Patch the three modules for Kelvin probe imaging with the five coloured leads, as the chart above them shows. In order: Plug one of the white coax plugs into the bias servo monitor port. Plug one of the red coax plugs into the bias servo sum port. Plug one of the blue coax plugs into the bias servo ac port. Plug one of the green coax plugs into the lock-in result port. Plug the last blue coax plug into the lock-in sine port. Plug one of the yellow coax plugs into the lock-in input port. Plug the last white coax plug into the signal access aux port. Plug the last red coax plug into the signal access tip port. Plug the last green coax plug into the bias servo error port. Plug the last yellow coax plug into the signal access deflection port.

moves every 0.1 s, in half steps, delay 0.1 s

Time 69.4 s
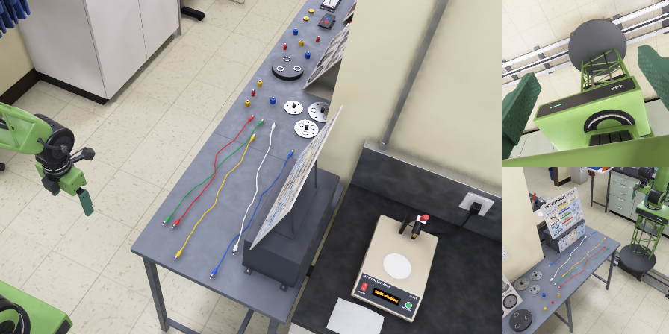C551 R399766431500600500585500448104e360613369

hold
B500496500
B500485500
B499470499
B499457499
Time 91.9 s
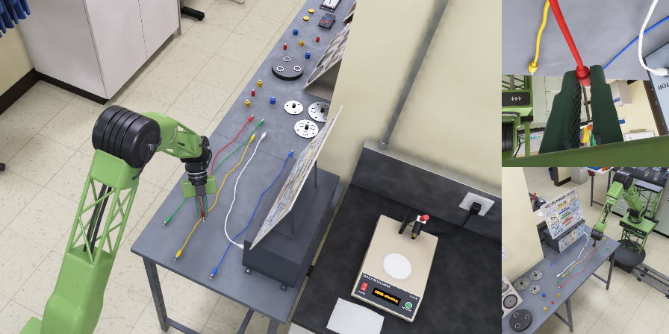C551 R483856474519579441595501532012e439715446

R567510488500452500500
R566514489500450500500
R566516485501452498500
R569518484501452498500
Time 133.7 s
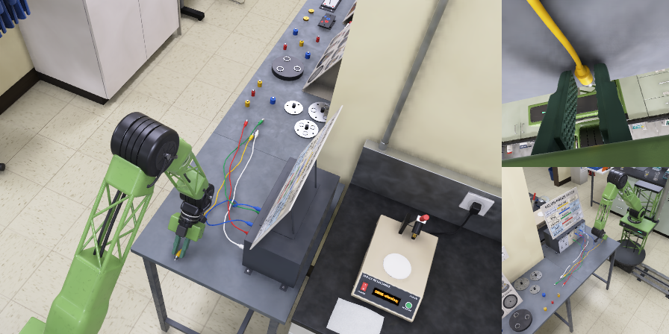C551 R458874447473579444590500457012e450718443

hold
hold
hold
hold
R494482484500494500500
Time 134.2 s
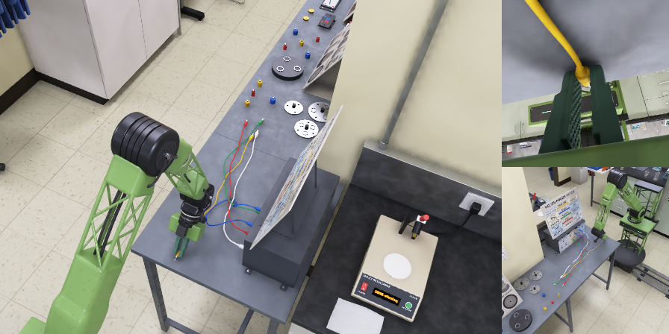C551 R458874447473579444590500457011e450718443

R488460468500486500500
R485432458501476498500
R493414464500470500500
R514400483498462499500
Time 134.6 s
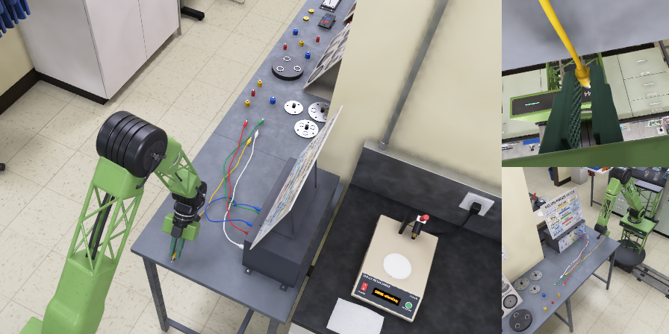C551 R455861439483579442596500472011e440707432

R539396510498456499500
R559412541497454501500
R575434564497452501500
R584458579498450499500
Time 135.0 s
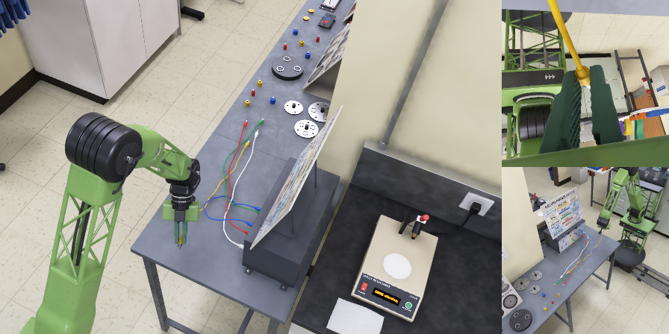C551 R467842447503579439600500505011e432699425

R583470581499450497500
R584482582499450497500
R586492583498450499500
R589498583500450500500
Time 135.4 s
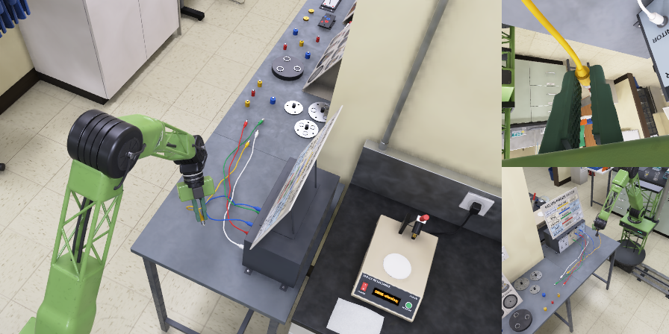C551 R485837464525578443591500540011e433703430

R590504584501450498500
R595510584501448498500
R599518585501448498500
R607526578501452498500
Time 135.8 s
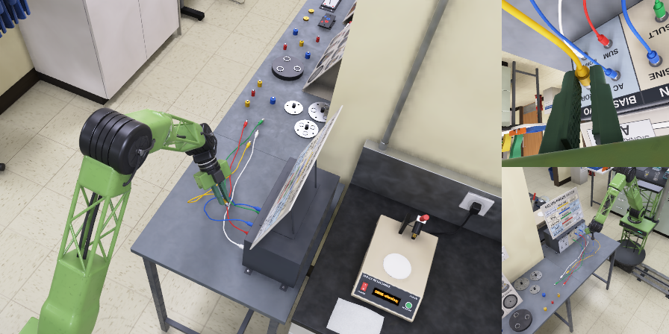C551 R504838482543579456571501571011e438708437

R609530567501456498500
R601532547501462498500
R586528527501470498500
R564522510501478498500
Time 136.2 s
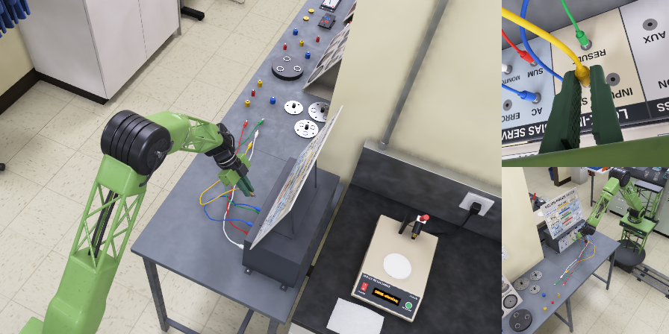C551 R525844493554578469549501587011e447715441

R544516499503486499500
R522508496
R508502498500498500500
hold
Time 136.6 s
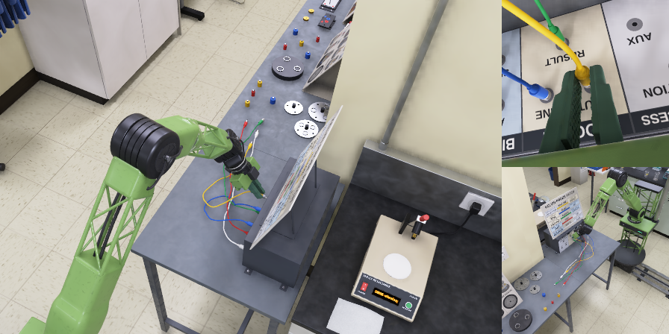C551 R531846493556579474543500590011e450716440

hold
hold
hold
R504502498
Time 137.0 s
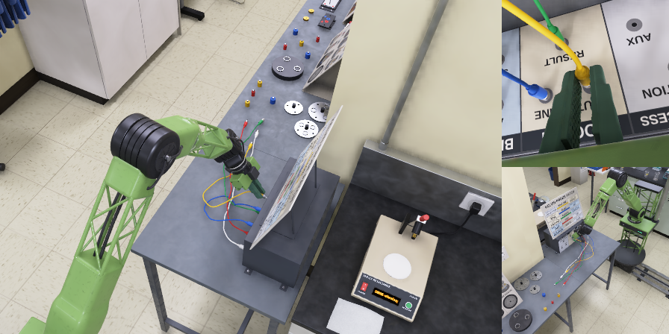C551 R531846493556578473543500590011e450716440

R508502496
R509502494
R509500494
R511500495
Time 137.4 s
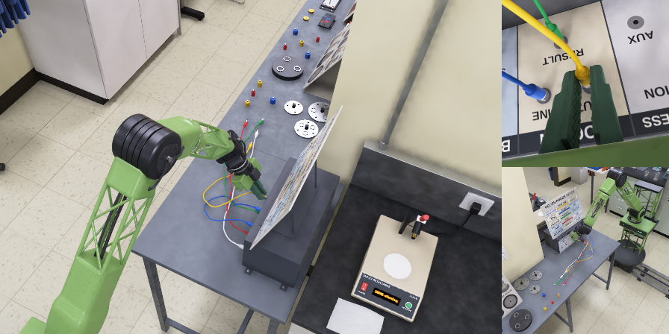C551 R532847492556579473543500590011e451716440

R511500495
R509500494
R512500493
R513500492
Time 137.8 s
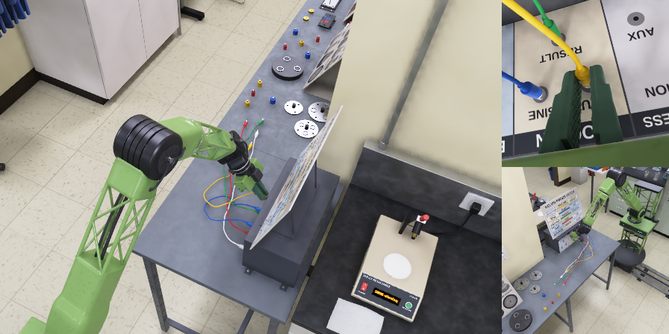C551 R534847491556579474543500590011e452716439

R515500493
R516500491
R518500491
R518500491
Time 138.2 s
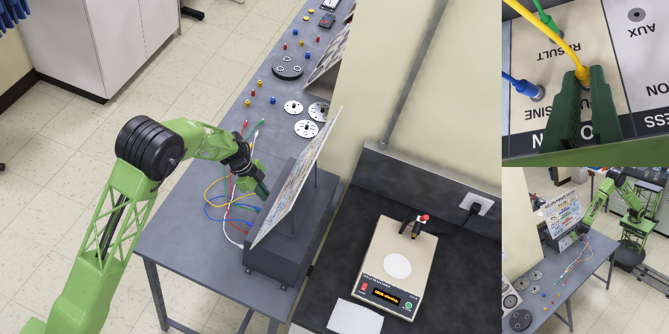C551 R535847491555579474543500590011e453716438

R501500498500500500500
R500500500499500497500
hold
R505500496
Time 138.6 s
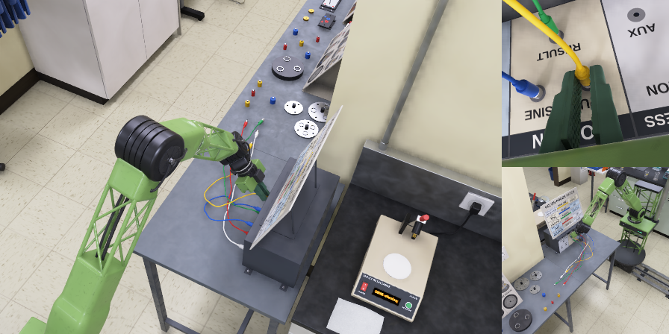C551 R535847491556579474543500590011e453716438

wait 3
R502500497
R501500498
hold
hold
R501500498498500499513
hold
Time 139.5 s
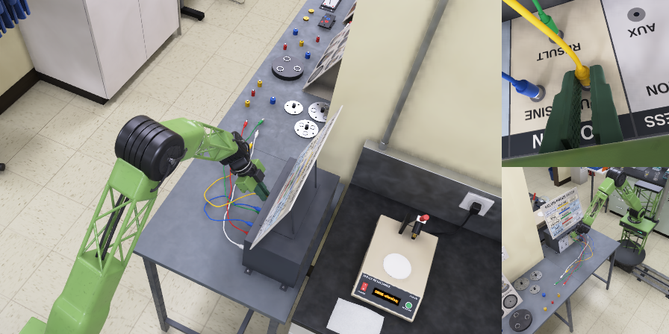C551 R535847491556579474543500590011e453716439

hold
hold
R491490506502506504500
R475476519504512508500
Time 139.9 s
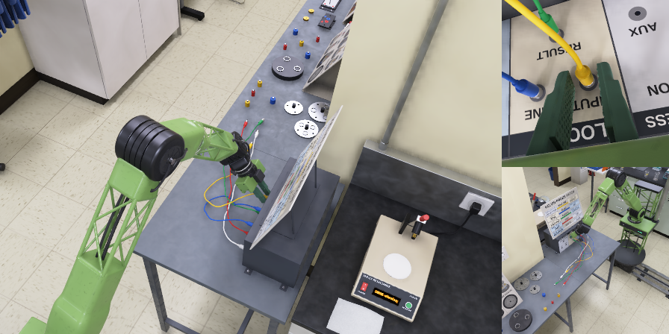C551 R535847491556579473543500590025e453716439

R462464537510520514500
R458464558514528519500
R464472574516532523500
R470484586519536525500
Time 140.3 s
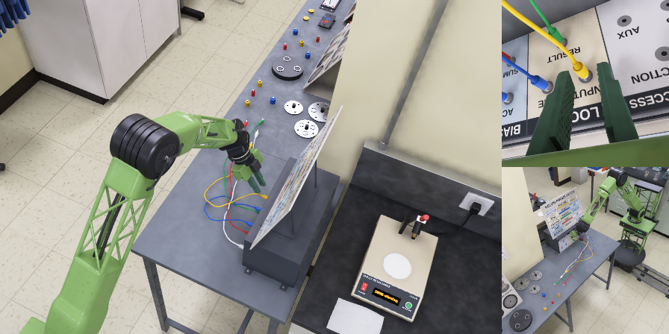C551 R527839500542586472558499581024e451717441

R479494590524538526500
R487500590525538524500
R491506588527538521500
R494510586528538519500
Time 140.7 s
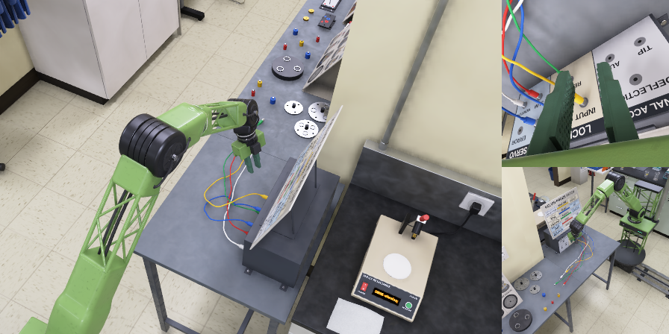C551 R522838519518596478578499562024e456725448

R498512584529540518500
R503516584533540515500
R503516584533538513540
R503518584534538511540
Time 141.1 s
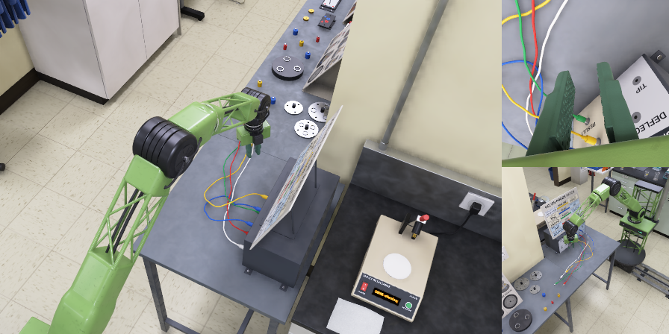C551 R522840537502600497593499537025e461732452

R505524588535538509540
R507522585535538505533
R509528589535540502500
R510532592536540500500
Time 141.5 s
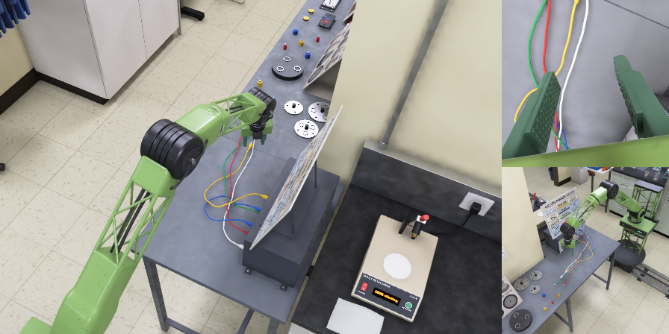C551 R522845556499598521600499509068e464737456

R512538588534536499500
R512546581531534497500
R511548568525528495500
R509544547519520494500
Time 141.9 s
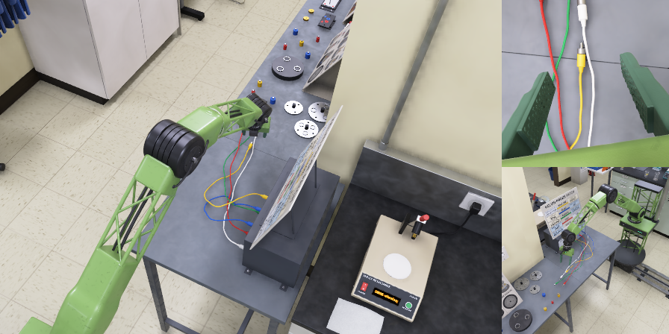C551 R524853575508591542598499483068e463744462

R506534526513514495500
R503516509
hold
hold
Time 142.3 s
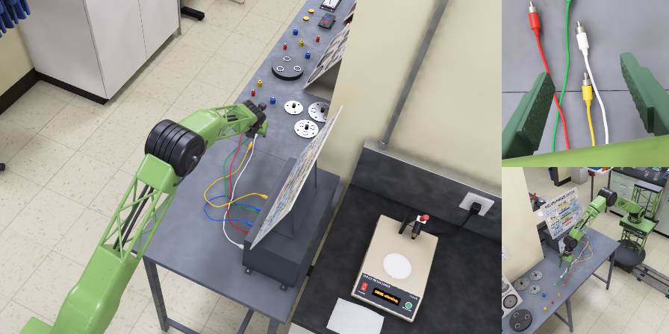C551 R525858580514587547597499475068e463746464

hold
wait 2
R499502502
hold
hold
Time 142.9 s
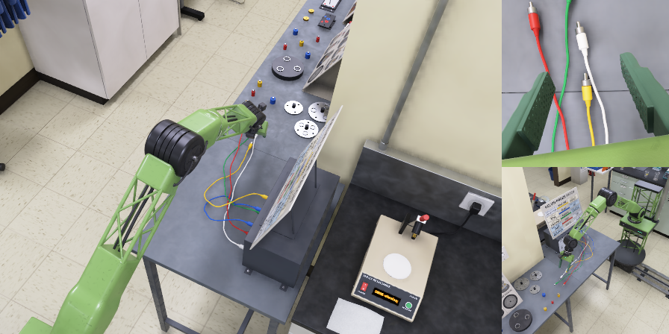C551 R525859580514587548597498475068e463746464

hold
R505512518502500501460
R510528536501498503460
R512552550501498503460
R514560551502498501463
